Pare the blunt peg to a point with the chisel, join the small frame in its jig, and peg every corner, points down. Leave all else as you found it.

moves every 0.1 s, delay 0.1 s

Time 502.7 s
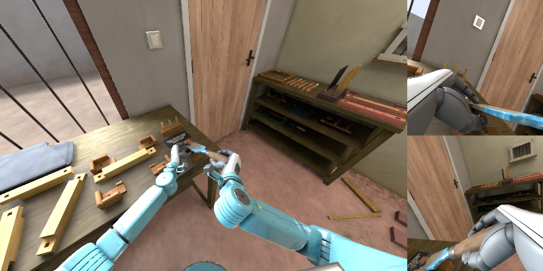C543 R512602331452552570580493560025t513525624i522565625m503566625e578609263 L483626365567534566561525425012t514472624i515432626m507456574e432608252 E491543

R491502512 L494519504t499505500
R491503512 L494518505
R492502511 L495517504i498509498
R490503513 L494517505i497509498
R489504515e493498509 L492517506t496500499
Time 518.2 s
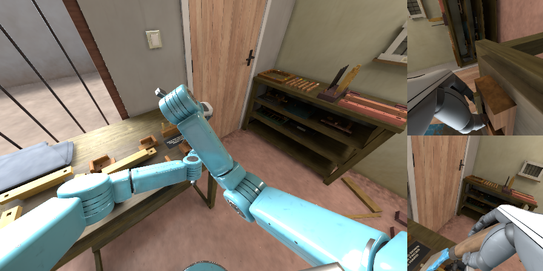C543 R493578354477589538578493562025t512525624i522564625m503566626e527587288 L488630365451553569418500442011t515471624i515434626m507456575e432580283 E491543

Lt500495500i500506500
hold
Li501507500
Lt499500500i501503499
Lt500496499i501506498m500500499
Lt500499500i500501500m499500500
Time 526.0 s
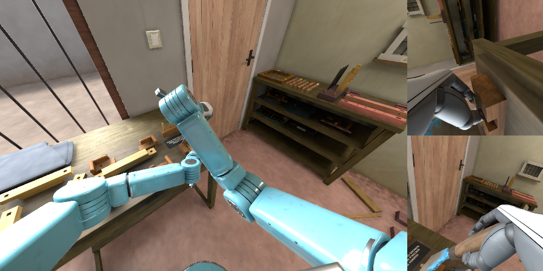C543 R493578354477589539578493562025t512525624i522564625m503566625e527587288 L486630363449553568420500440000t516463624i517444624m507455563e430582282 E491543

L499501502t501489496i502510496
Li502511496
hold
R501501496501500501500 L499500501t500494498i500505498
R503504489503502502500e501512488 L500498499t500499500i500499500e499496502
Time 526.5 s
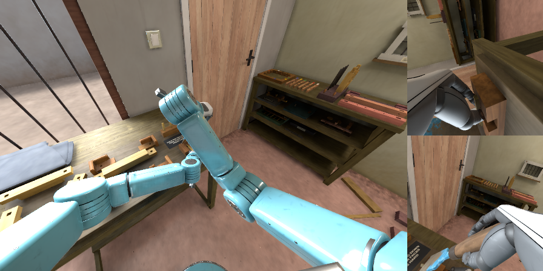C543 R493578355477589539578493562025t512525624i522564625m503566625e527587288 L486631363449553568420500440000t516464623i517444624m507455563e430582282 E491543

R506506484505503503500 Lt500501500
R508507483506502504500 Lt500502500i500499500
R511507484505501504500e516518489 L500499499501500500500t500502500i500498500
R512507485505500504500e520516492 L502497498502500501500t500503500i499497500
R510506487504500503500e519513495 L501495494503500502500t500507500i499492500m500501504
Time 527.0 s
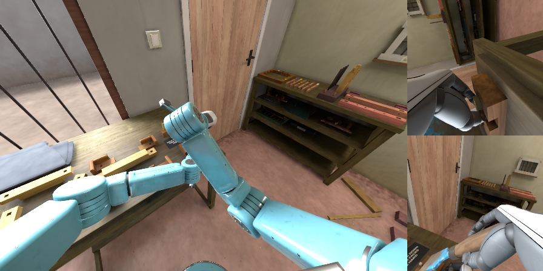C543 R496582348473585546580493560025t512525624i522564625m503566625e531595281 L486630362449553568420500440003t516466624i516441625m507455563e430581282 E491543

R506505491503500502500e515509497 L501492487505499502500i499493501
R504504494502500502500e513505499 L497491481506499499500t500505501m500501508
R503504495502500502500e512505498 L494489477505498495500i500497501m500500505
R503505496503500502500e512505498 L490488476503498491500t500502500m500500504
R502505496503500502500e513505499 L487487477502497486500i500499500m500500502
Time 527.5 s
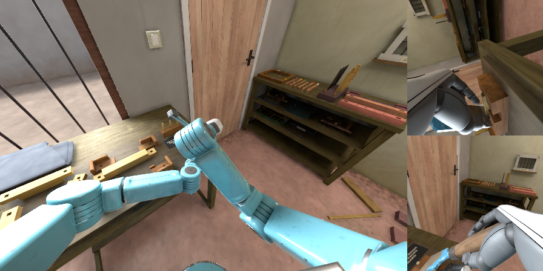C543 R500585343469580551580493559025t512525624i522564625m503566625e539600279 L485626355449548571421506439013t515473624i515433626m507456570e425583280 E491543

R503505496502500502500e513504499 L485488480500497483500m500500502
R503505496502500502500e512504499 L485488483500497482500m500500502
R503505496503500502500 L486490486499497481500m500500502
R503505496503499501500 L488492490499497481500m500500502
R503505496502499502500e504508489 L490494494499497481500
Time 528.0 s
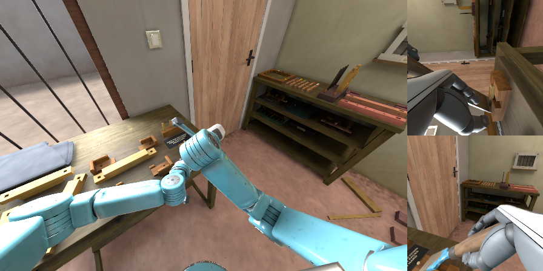C543 R501587341467577555581493559025t512525624i522564625m503566625e545602278 L478620345462561569429529435015t515474624i515432626m507457573e411586273 E491543

R503505496502500502500 L492496497500497481500
R504506495503500502500 L494497499499497481500
R504508494504500502500 L495497500499497481500
R505509494505500503500 L495498500500497481500e490504488
R505510493505500503500 L494499500500497481500
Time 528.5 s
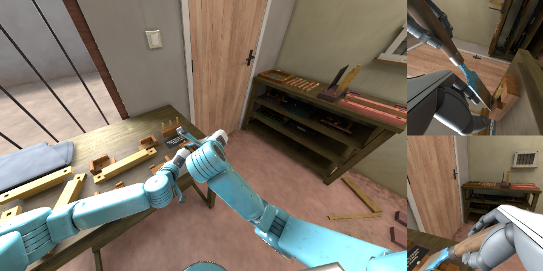C543 R503590339463572559581493559025t512525624i522565625m503566625e549606273 L475618343481572566447549431015t515474624i515432626m507457574e404589265 E491543

R505510493504500503500 L494498500499497481500
R505510494504500504500 L494498500499497481500
R505510494505500504500 L495499500499498481500
R505511494505500503500 L495499500499498481500
R504511494504500503500 L495499500499497481500
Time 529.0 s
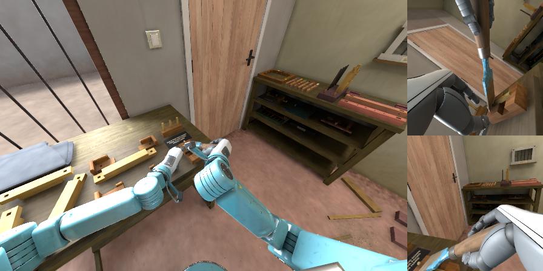C543 R505595336459564565581494558025t512525624i522564625m503566625e557611265 L473617343504576565470563428015t515474624i515432626m507457574e400591258 E491543

R504511494504500503500 L496500501499497481500e499507487
R504511494505500503500 L497502503499497481500e501507489
R505511495505500503500 L498503504499497481500
R504511495504500503500 L499504505498496481500
R504511495504500503500e515501490 L500504506498496481500
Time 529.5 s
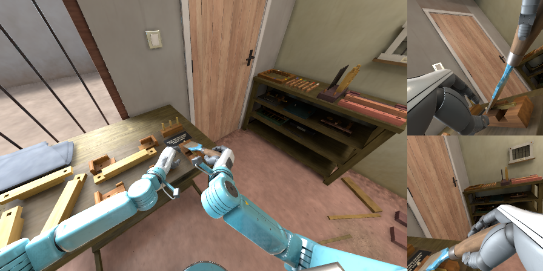C543 R508601333455556570581493558025t512525624i522564625m503566625e565613257 L472617344527572564497567426015t515474624i515432626m507457574e400596251 E491543

R504509495503500503500e513500492 L501505507498496481500
R504503495e508500495 L501505506497497481500
R504498495 L501505506497497482500
R504496494 L501505506498496482500
R505495493 L501506506498496481500
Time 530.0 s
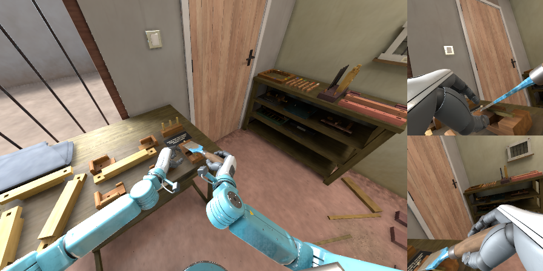C543 R509604331453551572582494557025t512525624i523564625m503566625e570613253 L473620347546563563524559423015t515474624i515432626m507457574e405602246 E491543

R505495493 L502506506498496481500e516511492
R505496494 L501505506497497481500e517509494
R504496494500500499500 L501505506497497481500e519510492
R505497494499500499500 L501506506498497483500e521510492
R505497494499500499500 L502506505498497485500
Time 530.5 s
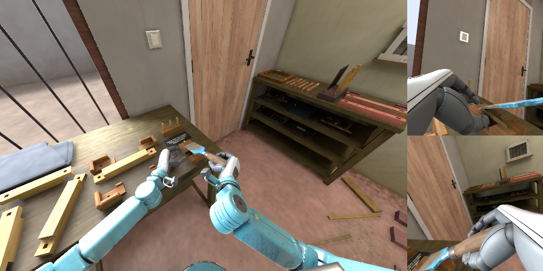C543 R511602328453551572582494557025t512525624i522564625m503566625e572613252 L475622351562547563547543423015t515474624i515432626m507457574e415608242 E491543

R505496494499500499500 L501504504498497488500
R505496493499500499500 L501502502499498491500
R504497494 L501501501500499495500
hold
hold
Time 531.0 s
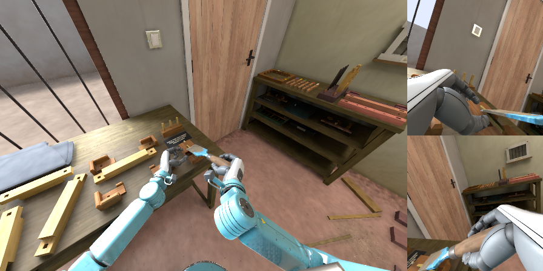C543 R514601325454554571581494558025t512525624i522564625m503566625e573613250 L475624352567536565557531424015t515474624i515432626m507457574e423611240 E491543

hold
R499500500 L506500505
R498500499t504521494i498488496m501490496 L513502509
R498501499501500500500 L516503512
R499501500 L515502511
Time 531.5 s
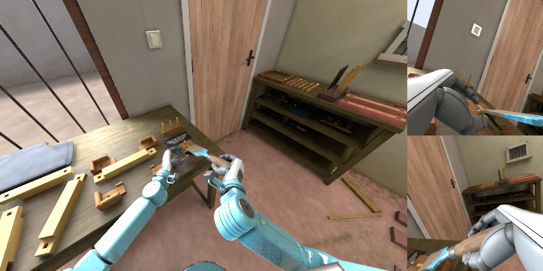C543 R514601325454554571581494558025t512525624i522564625m503566625e573613250 L478624354567536565557531424015t515474624i515432626m507457574e426611241 E491543

R500501500501500501500 L512501509
L510501507e508498509
R500501501 L509502507
R499500501 L508502506499500500500
R498500502 L504506503498500498500
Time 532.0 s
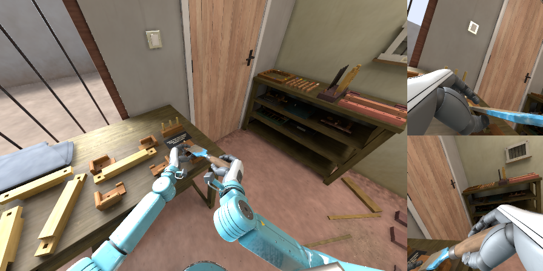C543 R513602325454553571582494558025t512525624i522564625m503566625e573613250 L484625359567536565557531424015t515474624i515432626m507457574e433611246 E491543

R497500503 L500511500497500497500
R497500504 L498514498496500497500
R496500505 L497517498495500498500t498501501
R495500507 L496517501495500499500
R494501509 L495516503t496503501i498505499
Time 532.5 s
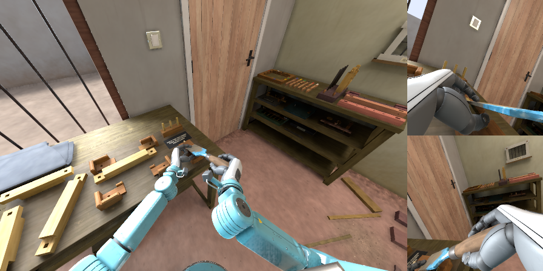C543 R512602326454552571582494557025t512525624i521564625m503566625e572614251 L485627360569534563558526423014t518472624i517429626m507456574e434611248 E491543

R493502511 L494515505
R492502512e495500509 L494515505t494504501i497507499
R493501509 L494515504t493504500i498510498
R493502509 L494515504t492503500i497510498
R492502512 L493516505t491502500i497510498
